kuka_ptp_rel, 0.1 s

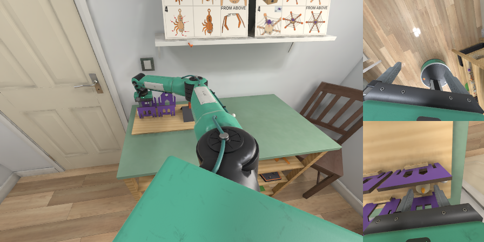R joints 73 62 -80 58 -100 78 -127, 647 -664 67, 6 -10 -99, 83 55 0, 52. L joints 113 54 -100 95 -76 98 -140, 597 343 321, 0 0 -100, 0 -100 0, 110. Torso joints 642. Base. Head -64 41. Camera 91 -77 621, 32 -68 -66, -90 -44 0

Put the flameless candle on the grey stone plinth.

R: PTP_REL {A1 -0.64, A2 -0.25, A3 -0.04, A4 -0.52, A5 0.09, A6 -0.75, A7 -0.21}
L: PTP_REL {A1 -0.01, A2 0.03, A3 0.00, A4 0.05, A5 -0.02, A6 -0.02, A7 0.01}
